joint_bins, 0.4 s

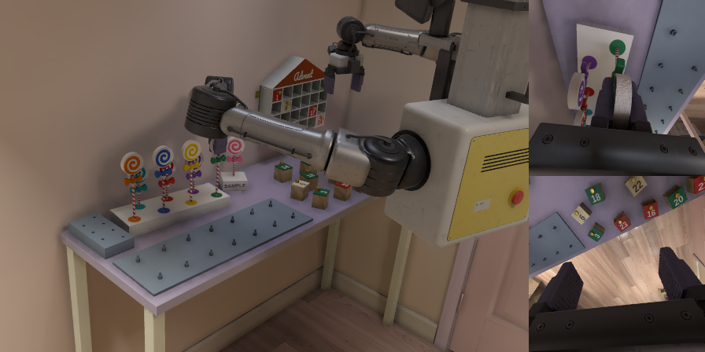R joints 113 20 -94 84 -69 96 -116, 544 -59 348, 0 0 -100, 0 -100 0, 94. L joints 105 49 -110 86 101 -82 -44, 585 336 188, 0 -2 -100, -98 -19 0, 12. Torso joints 340. Base. Camera -728 986 764, 78 -48 -41, -50 -86 7

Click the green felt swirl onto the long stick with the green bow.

128 128 128 128 128 128 128 255 128 128 128 128 128 128 128 73 128 128 128 128
